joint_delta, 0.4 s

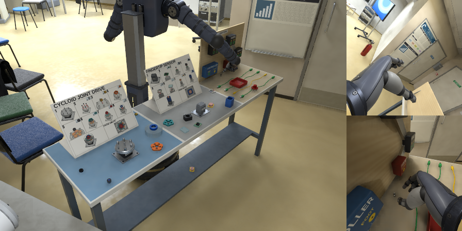R joints 6 62 -38 64 -32 31 130, 455 -457 70, 7 59 -81, 99 -12 0, 17, tips 15 25 124, 15 69 125, 7 44 74, -9 40 66, -21 39 60. L joints -10 32 8 138 58 -36 70, 461 167 465, 35 -93 -7, -93 -35 -6, 96, tips 15 12 123, 21 -106 124, 4 -106 125, -13 -107 122, -28 -104 102. Torso joints 936. Base. Camera -1445 -1221 963, 69 46 -56, 56 -83 1

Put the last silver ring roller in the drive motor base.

R520471487477487494495501t500500500i500500500m500500500l500500500 L500500500500501501499500 B500500500
